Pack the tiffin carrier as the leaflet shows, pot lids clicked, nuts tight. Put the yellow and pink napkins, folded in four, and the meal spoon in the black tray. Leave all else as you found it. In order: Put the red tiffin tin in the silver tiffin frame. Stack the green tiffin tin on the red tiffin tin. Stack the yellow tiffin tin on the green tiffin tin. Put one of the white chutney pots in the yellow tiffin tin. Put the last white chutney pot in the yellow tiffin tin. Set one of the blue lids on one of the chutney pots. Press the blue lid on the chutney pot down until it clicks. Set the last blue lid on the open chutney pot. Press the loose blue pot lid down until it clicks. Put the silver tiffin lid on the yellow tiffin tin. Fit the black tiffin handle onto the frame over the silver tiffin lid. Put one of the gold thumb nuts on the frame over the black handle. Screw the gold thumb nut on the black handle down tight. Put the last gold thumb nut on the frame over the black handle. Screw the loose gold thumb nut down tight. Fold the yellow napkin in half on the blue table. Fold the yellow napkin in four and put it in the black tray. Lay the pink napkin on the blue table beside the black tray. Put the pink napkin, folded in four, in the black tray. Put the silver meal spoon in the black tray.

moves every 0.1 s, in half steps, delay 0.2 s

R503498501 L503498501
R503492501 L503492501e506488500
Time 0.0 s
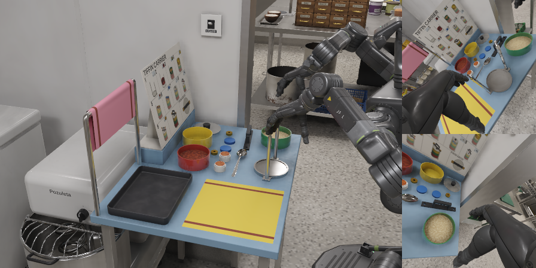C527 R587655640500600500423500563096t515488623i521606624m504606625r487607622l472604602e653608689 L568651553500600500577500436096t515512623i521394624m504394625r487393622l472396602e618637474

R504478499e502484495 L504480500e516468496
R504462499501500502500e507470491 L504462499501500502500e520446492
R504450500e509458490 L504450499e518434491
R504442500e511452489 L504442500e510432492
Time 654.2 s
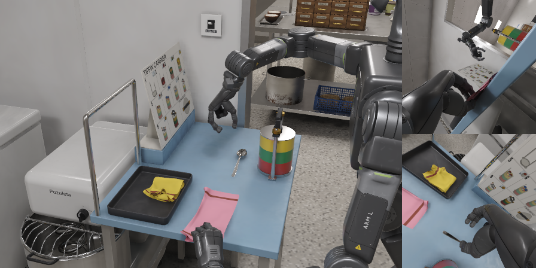C527 R520657580533594490410534526039t514520624i524574625m506574625r490541566l478539559e588598629 L501699489468542585486587452003t515462624i524444625m507445625r490460566l479461560e579671426

Lt501493498i499504499m499503499r500499498l501499498
Lt501490496i499506497m499506498r500500497
Lt501490496i499506498l501499497
Lt501489496m500505498r500500497l500500498
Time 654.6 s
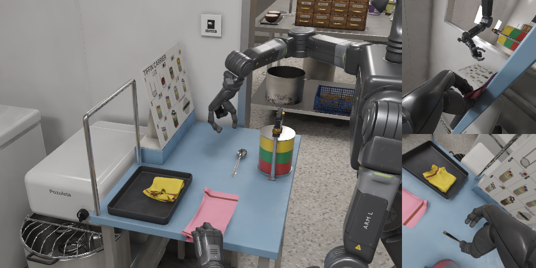C527 R520657580533594490410534526039t514520624i524574625m506574625r490541566l478539559e588598629 L501699489468542585486587452000t515459623i523445625m506446624r490460564l479460558e579671426

Lm500505498l500500498
L499498498r500500497l500500498
Lr500499497l500499498
Ll500499498
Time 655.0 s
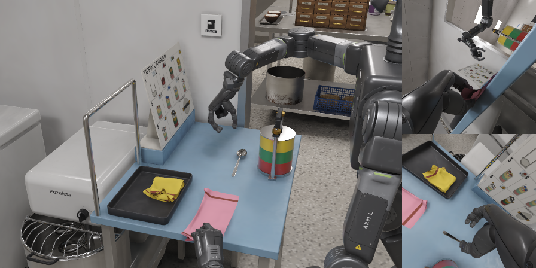C527 R520657580533594490410534526039t514520624i524574625m506574625r490541566l478539559e588598629 L501699489468542585486587452000t515460623i524446625m506447624r490460560l478460554e579671426

L502498499r500499498l500499498
Lr500499498l500499498
R503500501 L503490503496500501500
R503502501 L503480507493500503500r500499499
R503504503 L503468512487500505500i499506498m500505498r500499499
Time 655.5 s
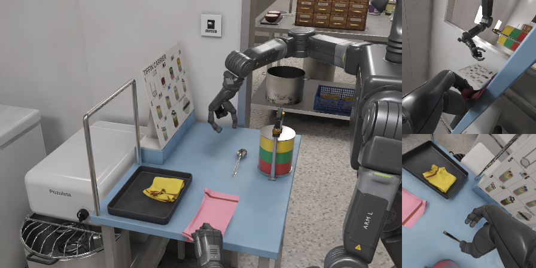C527 R520657580533594490410534526039t514520624i524574625m506574625r490541566l478539559e588598629 L501699489468542585486586452000t515460623i524446625m506447624r490458557l478458552e580671426

R503506503 L504460516484500504500t502489496
R503508503 L507452519481500506500e509488464
R503510503499500498500 L509448522479500506500e505484459
R503508503 L510446524477500507500t501488496i498505498m499506497
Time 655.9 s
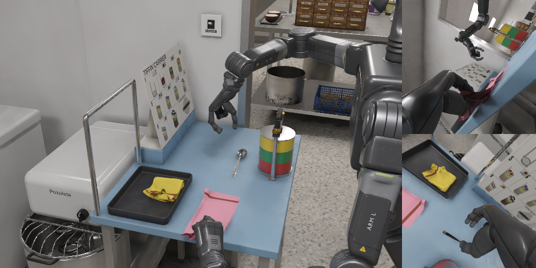C527 R521659581533594490410534526039t514520624i524574625m506574625r490541566l478539559e588598630 L502693492467550580484581443000t515459623i524447625m507447625r490458556l478458551e582669421

R503508503 L509442529475500508500
R503508503 L510440530475500508500
R503508503 L510438530476500510500
R503508503 L512438530475500508500
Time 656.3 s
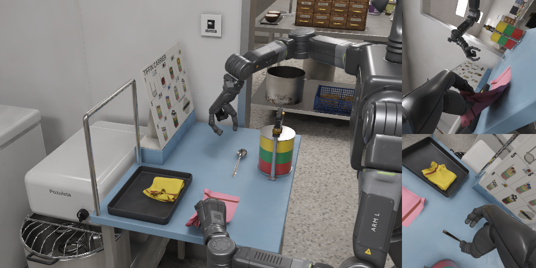C527 R521661581533594490410535526039t514520624i524574625m506574625r490541566l478539559e589599630 L503682497464561570480568430000t515459623i523447625m506447625r490457556l478458551e581665412

R503508503 L510438530475500508500
R503508503 L510440530477500507500
R502508506 L509440529479500506500
R504510505 L511438528481500506500
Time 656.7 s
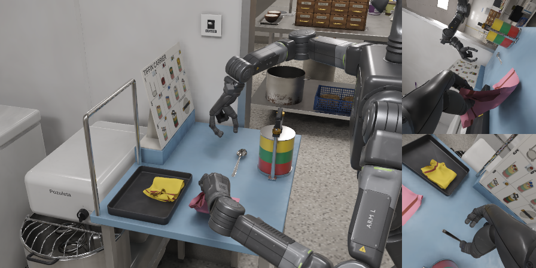C527 R522663582533594490410535526039t514520624i524574625m506574625r490541566l478539559e589600630 L505670503460571558476553419000t515459623i523447625m506447625r490457556l478458551e572657406

R504510505 L512438530481500506500
R503508503 L512440530481500506500
R503508503 L510440530481500506500
R503508503499500498500 L509440529481500506500
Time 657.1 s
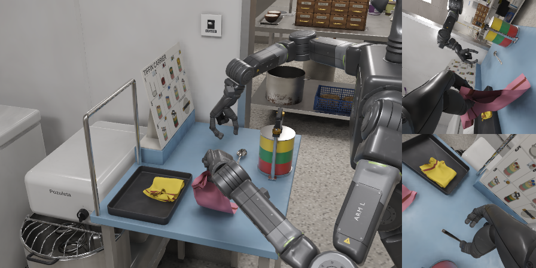C527 R522665583533594490410535526039t514520624i524574625m506574625r490541566l478539559e590601631 L507658509457577547474539412000t515459623i523447625m506447625r490457556l478458551e561652407

R503508503 L508438525481500506500
R503508503 L506436521483502505500
R505508502 L505436517486500503500
R505508502 L501446513491496504500
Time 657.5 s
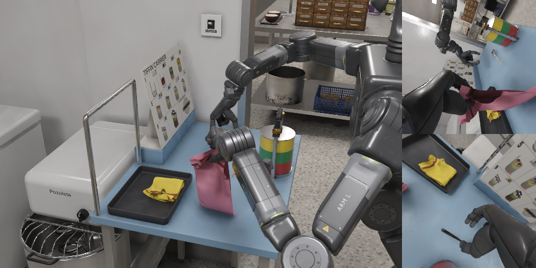C527 R522667584534593490410536526039t514520624i524574625m506574625r490541566l478539559e590602631 L508645514454581535473525407000t515459623i523447625m506447625r490457556l478458551e547647414

R505508502 L495458509494490502500
R503508503 L493476505499480503500
R503506503 L494488502501470502500
R503506503 L494494500503466503500
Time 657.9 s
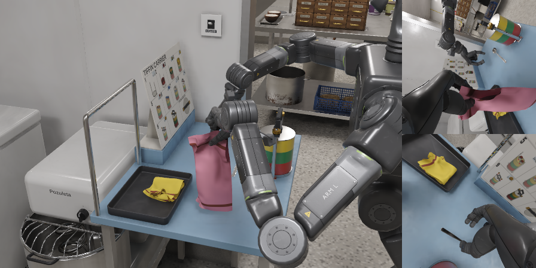C527 R523669585534593490410536526039t514520624i524574625m506574625r490541566l478539559e591603631 L507636516450582528477519404000t515459623i523447625m506447625r490457556l478458551e540643420

R504508500 L492496501503466503500
R504508500 L490498502503466503500
R503508503 L490498502505466502500
R503508503 L489498500505466502500
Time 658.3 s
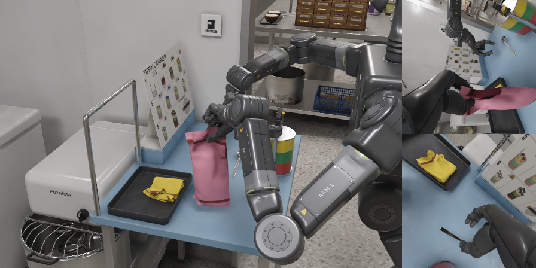C527 R523671585534593490410536526039t514520624i524574625m506574625r490541566l478539559e592604631 L505635516444581516500520402000t515459623i523447625m506447625r490457556l478458551e540646425

R503508503 L489500500503466503500
R503508503499502498500 L489498500503466503500
R503508503 L490498502503466503500
R505508502 L490498502503464503500
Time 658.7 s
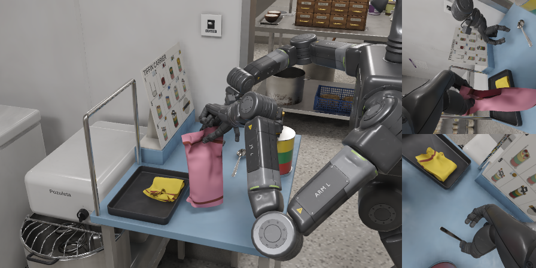C527 R524674586534593490410536526039t514520624i524574625m506574625r490541566l478539559e592605631 L502635516440580504524523406000t515459623i523447625m506447625r490457556l478458551e540649431

R505508502 L489498500503466503500
R505506502 L489498500503466503500
R503506501 L487498501503466503500
R503508501 L487498501503466501500
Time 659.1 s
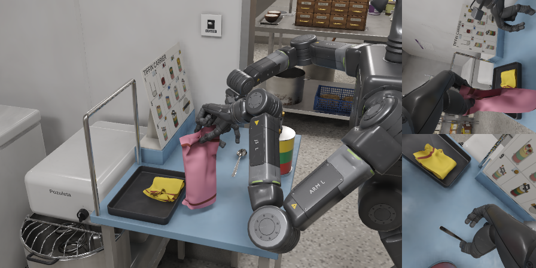C527 R524676587535593489411537526039t514520624i524574625m506574625r490541566l478539559e593605631 L499635516439579491546526415000t515459623i523447625m506447625r490457556l478458551e540651440

R503508501 L487498499503466501500
R503508503 L487500501503466503500
R505508502 L487498501503466503500
R504508500 L489498500503466503500
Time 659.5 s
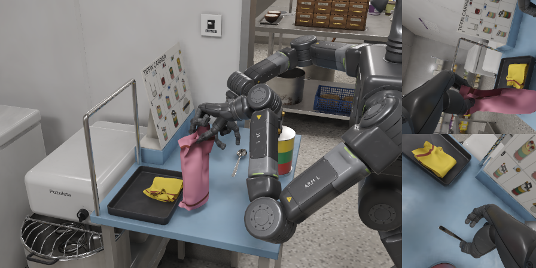C527 R524678588535593489411537526039t514520624i524574625m506574625r490541566l478539559e593606631 L496635516442579478565529430000t515459623i523447625m506447625r490457556l478458551e539652449

R504506500 L487498499503466503500
R503508501502500499500 L487498499505466502500
R503508501 L487498499505466502500
R503506501 L487498499503468503500
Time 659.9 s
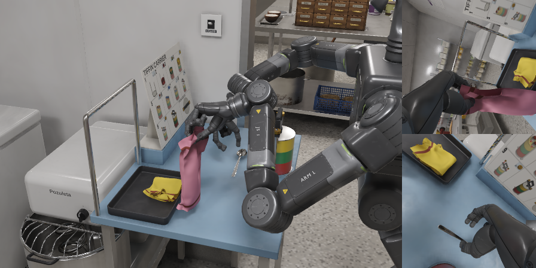C527 R525680588535593489411537527039t514520624i524574625m506574625r490541566l478539559e593607632 L493635516448578466580532449000t515459623i523447625m506447625r490457556l478458551e539651458

R503504501500500500500 L488498498503472501500
R503504501 L493498498503478501500
L495498498501486502500
L497498497501492502500
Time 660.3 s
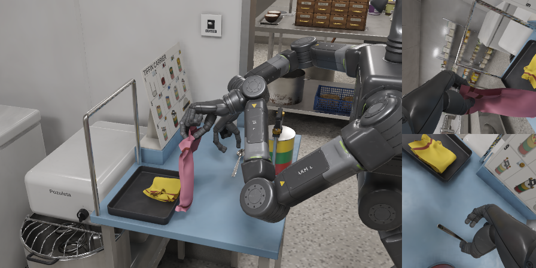C527 R526682589536593490411537527039t514520624i524574625m506574625r490541566l478539559e594608632 L491635516455579458589534469000t515459623i523447625m506447625r490457556l478458551e538649465

R501498497
L503498497500500500500
hold
hold
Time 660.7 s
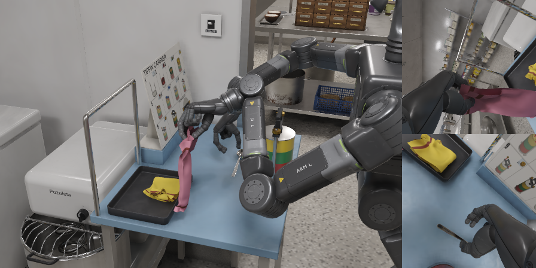C527 R526682589536593490411537527039t514520624i524574625m506574625r490541566l478539559e594608632 L490635516457579456590535474000t515459623i523447625m506447625r490457556l478458551e538649466

hold
hold
R502496495 L500498496
hold
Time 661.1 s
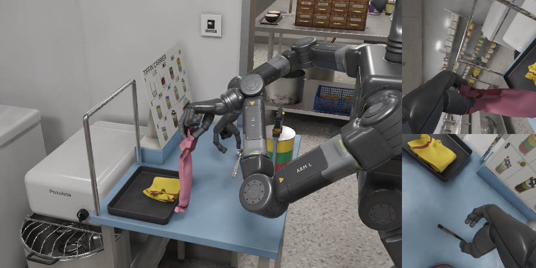C527 R526682589536593490411537527039t514520624i524574625m506574625r490541566l478539559e594608632 L490635516457579456590534473000t515459623i523447625m506447625r490457556l478458551e538649466

R500498496
hold
R501498497
hold
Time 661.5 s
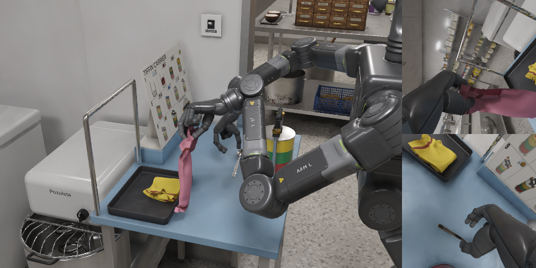C527 R526682589536593490411537527039t514520624i524574625m506574625r490541566l478539559e593608631 L490635516457579456590534473000t515459623i523447625m506447625r490457556l478458551e538649466

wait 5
L493498498
L482498498
L470496499499500498500
L463494499
L460494501
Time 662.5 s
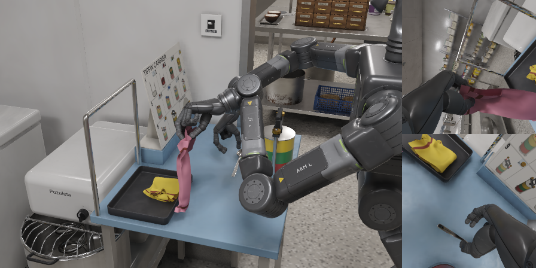C527 R526682589536593490411537527039t514520624i524574625m506574625r490541566l478539559e593608631 L487635516457579456590534473000t515459623i523447625m506447625r490457556l478458551e537648466

L460496501502500499500
L468500500
L477504501500500500500
L485512500
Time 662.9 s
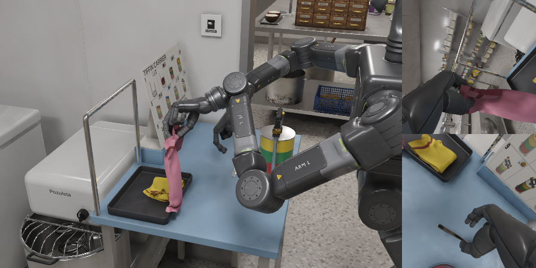C527 R526682589536593490411537527039t514520624i524574625m506574625r490541566l478539559e593608631 L478635517458579456591533474000t515459623i523447625m506447625r490457556l478458551e536646467

L493518498
L497520499
L496518500
L489516500
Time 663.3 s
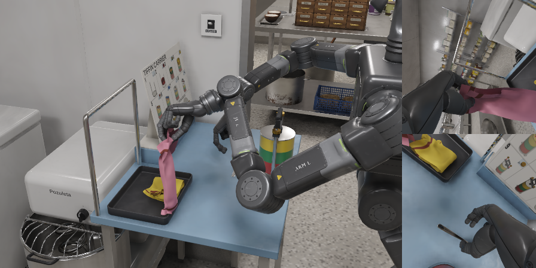C527 R526682589536593490411537527039t514520624i524574625m506574625r490541566l478539559e593608631 L476638517458579455591533473000t515459623i523447625m506447625r490457556l478458551e536647466

L482514503499500498500
L478510504
L478508504
L478510504e494490500
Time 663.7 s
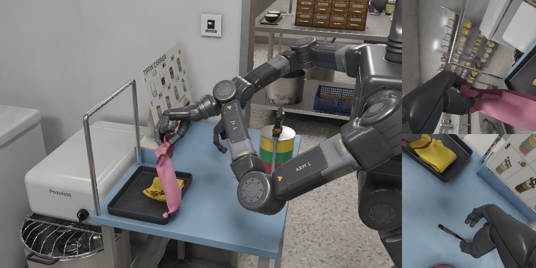C527 R526682589536593490411537527039t514520624i524574625m506574625r490541566l478539559e593608631 L472642518459579455591532473000t515459623i523447625m506447625r490457556l478458551e537647467

L480510504501500497500e492490501
L479512502
L480514504499500498500
L481514506499502498500
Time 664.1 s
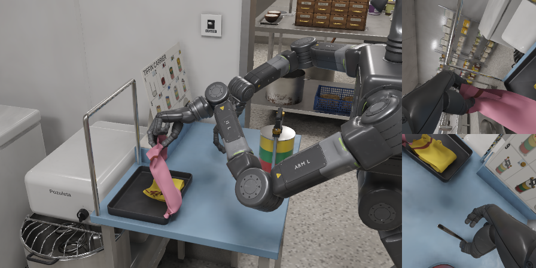C527 R526682589536593490411537527039t514520624i524574625m506574625r490541566l478539559e593608631 L468645519460580455591531474000t515459623i523447625m506447625r490457556l478458551e535645468

L481514506
L482514503501500497500
L486512501
L490508502499500498500
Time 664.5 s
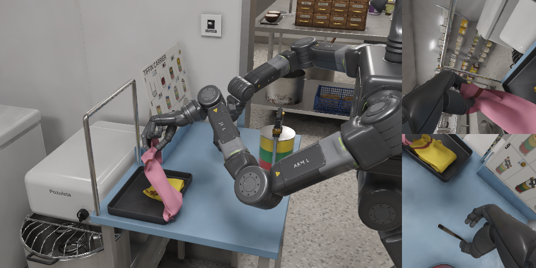C527 R526682589536593490411537527039t514520624i524574625m506574625r490541566l478539559e594608631 L463648521461580455592529473000t515459623i523447625m506447625r490457556l478458551e535644469

L494504500
hold
hold
hold
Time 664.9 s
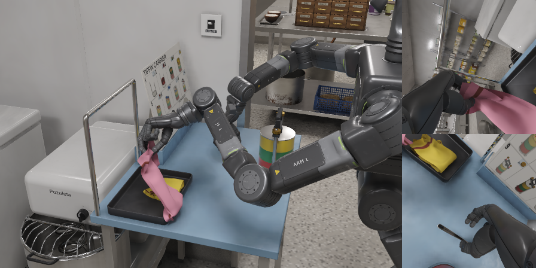C527 R526682589536593490411537527039t514520624i524574625m506574625r490541566l478539559e594608631 L461650522462580454592528473000t515459623i523447625m506447625r490457556l478458551e535644470

hold
L507490495
L510480494
L517468493501500502500
L520462492501500504500
L523458493
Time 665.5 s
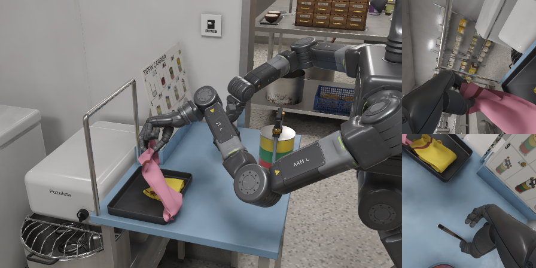C527 R526682589536593490411537527039t514520624i524574625m506574625r490541566l478539559e594608631 L463647521462580454592528473000t515459623i523447625m506447625r490457556l478458551e535644470

L524458490501500502500
L529458491501504504500
L534460489501508504500
L541462484501512504500
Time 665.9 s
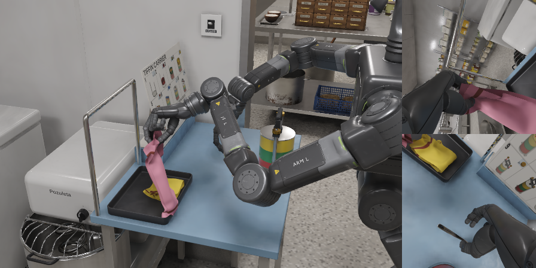C527 R526682589536593490411537527039t514520624i524574625m506574625r490541566l478539559e594608631 L467639520460580455591531472000t515459623i523447625m506447625r490457556l478458551e534643469

L545464482501516504500
L548472481501518504500
L552482479501520502500e504512462
L556494478501522502500
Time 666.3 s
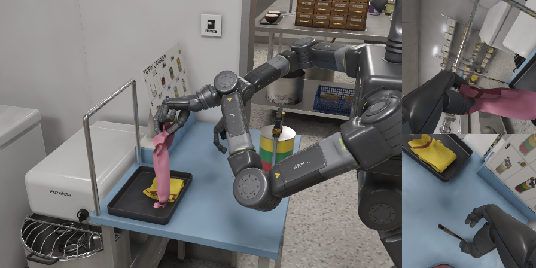C527 R526682589536593490411537527039t514520624i524574625m506574625r490541566l478539559e594608631 L475631518453579461587534464000t515459623i523447625m506447625r490457556l478458551e534645463

L557502475501522502500
L561508474501522502500
L561510476503522501500
L561510476502522499500
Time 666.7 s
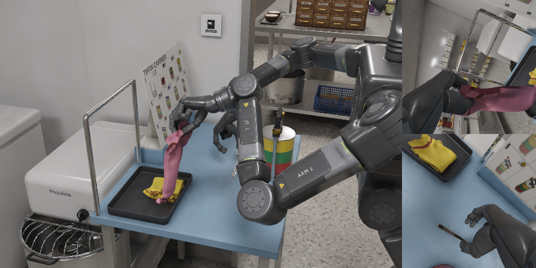C527 R526682589536593490411537527039t514520624i524574625m506574625r490541566l478539559e593608631 L487631514446578469579536451000t515459623i523447625m506447625r490457556l478458551e538650454

L560510476500522500500
L555508476501520502500
L548506479501518502500
L536504483500514500500
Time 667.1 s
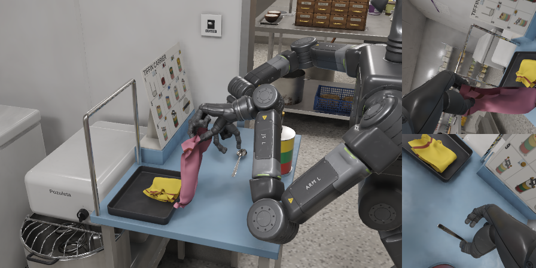C527 R526682589536593490411537527039t514520624i524574625m506574625r490541566l478539559e593608631 L499633509441578479570537439000t515459623i523447625m506447625r490457556l478458551e543655444

L526504490500510500500
L515502494
hold
L501498497
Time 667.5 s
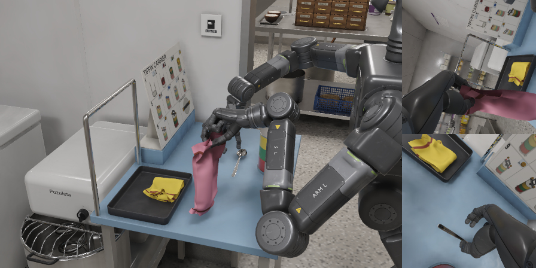C527 R526682589536593490411537527039t514520624i524574625m506574625r490541566l478539559e593608631 L506634507438577485564538433000t515459623i523447625m506447625r490457556l478458551e546657439

hold
hold
hold
hold
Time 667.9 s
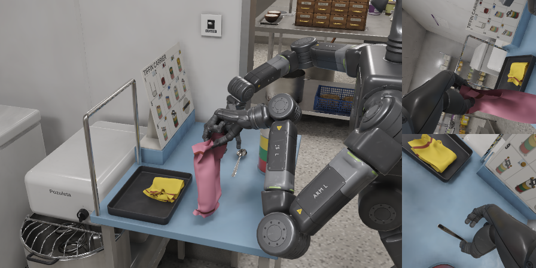C527 R526682589536593490411537527039t514520624i524574625m506574625r490541566l478539559e593608631 L506634507439578485564537433000t515459623i523447625m506447625r490457556l478458551e546656439

hold
hold
hold
hold
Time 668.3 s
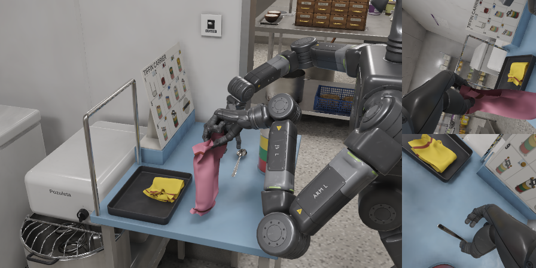C527 R526682589536593490411537527039t514520624i524574625m506574625r490541566l478539559e593608631 L506634507439578485564537433000t515459623i523447625m506447625r490457556l478458551e546656439

hold
hold
L500504500500498500500
L500510500
L497518499500496500500
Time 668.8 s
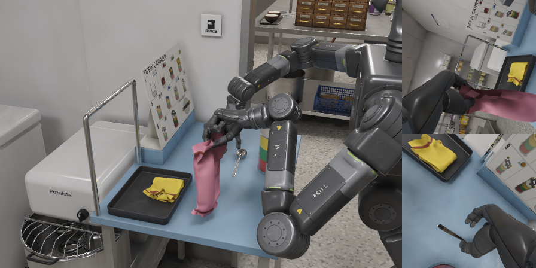C527 R526682589536593490411537527039t514520624i524574625m506574625r490541566l478539559e593608631 L506634507439578485564538433000t515459623i523447625m506447625r490457556l478458551e546657439

L496522500500494500500e508506493
L492522501502492499500e506504498
L488518503500490500500
L481512506500488500500
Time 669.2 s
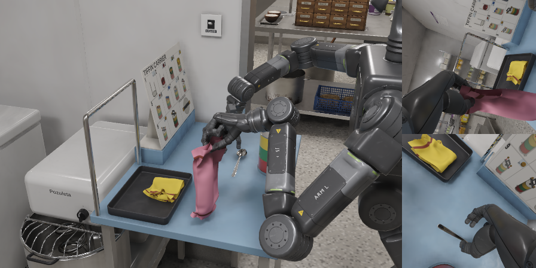C527 R526682589536593490411537527039t514520624i524574625m506574625r490541566l478539559e593608631 L505638507439578483566537435000t515459623i523447625m506447625r490457556l478458551e548658438

L473508508500486500500
L470508510500484500500
L471508509501484502500
L471508509501484502500
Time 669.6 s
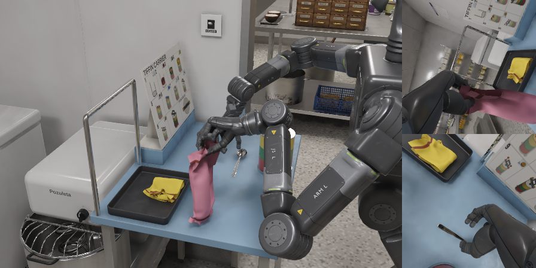C527 R526682589536593490411537527039t514520624i524574625m506574625r490541566l478539559e593608631 L500641509442578477572537441000t515459623i523447625m506447625r490457556l478458551e547658443

L471510509500484500500
L471512509500484500500
L471512509500486500500
L471514507501486502500
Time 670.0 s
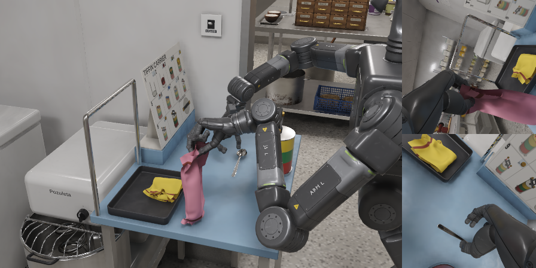C527 R526682589536593490411537527039t514520624i524574625m506574625r490541566l478539559e593608631 L494644511445578470579537450000t515459623i523447625m506447625r490457556l478458551e546658449

L471516507501484502500
L473520508500486500500
L473520508500488500500
L473522508503490501500
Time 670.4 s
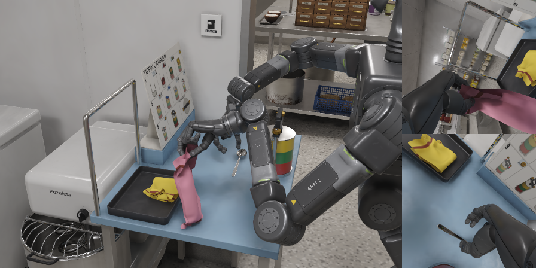C527 R526682589536593490411537527039t514520624i524574625m506574625r490541566l478539559e593608631 L487648513448578464583537460000t515459623i523447625m506447625r490457556l478458551e546658454

L474522506503490503500
L474526506501490502500
L475526508501490502500e494496513
Re498492501 L475526508501492502500
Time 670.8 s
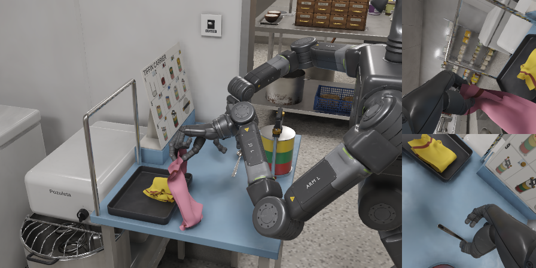C527 R526682589536593490411537527039t514520624i524574625m506574625r490541566l478539559e593608631 L482653515450578461586538467000t515459623i523447625m506447625r490457556l478458551e546658457

L475526508501494502500
L474526506501496502500
L474526506501496502500
L478524504501496502500
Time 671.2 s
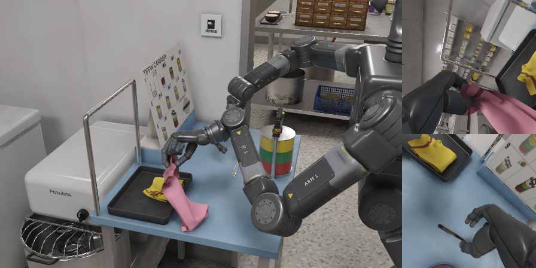C527 R526682589536593490411537527039t514520624i524574625m506574625r490541566l478539559e593607631 L476659517452577458588539471000t515459623i523447625m506447625r490457556l478458551e545657460

L481520506
L486514503501498502500
L492510501
L497504499
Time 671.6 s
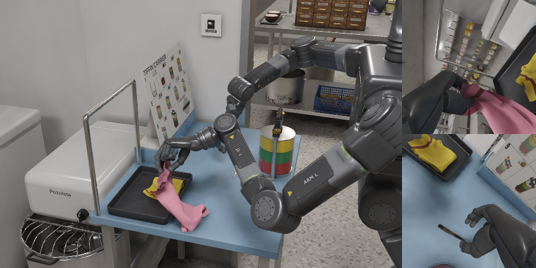C527 R526682589536593490411537527039t514520624i524574625m506574625r490541566l478539559e593607631 L471664518452577457588540474000t515459623i523447625m506447625r490457556l478458551e545657462

L499500498
L501498497
hold
hold
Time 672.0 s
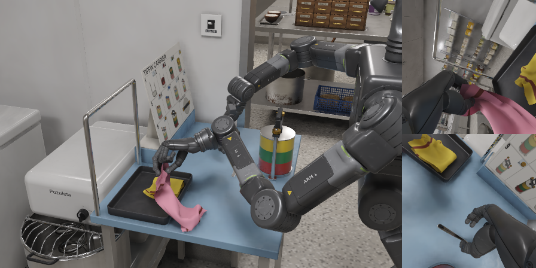C527 R526682589536593490411537527039t514520624i524574625m506574625r490541566l478539559e593607631 L470665519452577457588540474000t515459623i523447625m506447625r490457556l478458551e545657462

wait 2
L493498498501500502500
L484498502
L472498507501500504500
L467498509
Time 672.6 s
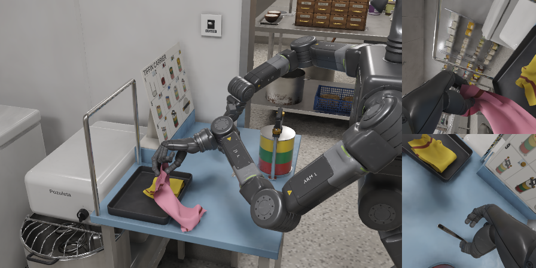C527 R526682589536593490411537527039t514520624i524574625m506574625r490541566l478539559e593607631 L469665519452576457587541474000t515459623i523447625m506447625r490457556l478458551e545656463

L465496510501500504500
L465494510
L469494508501500504500
L469490508
